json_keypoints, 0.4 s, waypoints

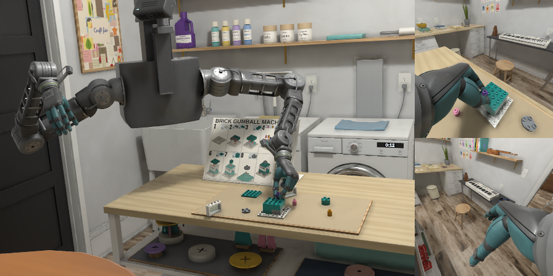R 380 -382 393, 11 41 -91, 97 -26 0, 96, tips 15 -12 123, 21 106 124, 4 106 125, -13 107 122. L 483 293 72, 15 -51 -85, -96 -27 -1, 2, tips 15 -36 124, 16 -61 125, 7 -46 63, -10 -43 56. Base. Camera 1935 -416 645, -93 29 -21, 31 95 -7
{"right": {"points": [367.3, -431.2, 501.9, 324.0, -367.6, 393.0, 436.2, -397.3, 392.9], "thumb": [14.9, -12.1, 123.1], "index": [21.1, 105.7, 124.2], "middle": [4.0, 106.3, 125.3], "ring": [-12.5, 106.7, 121.6]}, "left": {"points": [464.6, 354.2, 174.2, 471.9, 290.2, 72.3, 493.5, 296.2, 72.5], "thumb": [15.2, -35.8, 123.9], "index": [15.6, -60.9, 125.1], "middle": [6.8, -45.5, 63.0], "ring": [-10.0, -43.0, 55.8]}, "base": [0.0, 0.0, 0.000]}

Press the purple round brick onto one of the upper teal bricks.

{"right": {"points": [367.1, -430.9, 501.9, 324.2, -367.1, 393.0, 436.0, -398.1, 392.6]}, "left": {"points": [462.9, 355.4, 173.0, 470.7, 291.5, 71.3, 489.9, 296.9, 71.3], "thumb": [16.3, -48.6, 119.8], "index": [17.5, -48.0, 120.7], "middle": [6.7, -44.7, 63.6], "ring": [-9.9, -42.1, 56.5]}, "base": [-0.2, 0.1, 0.000]}
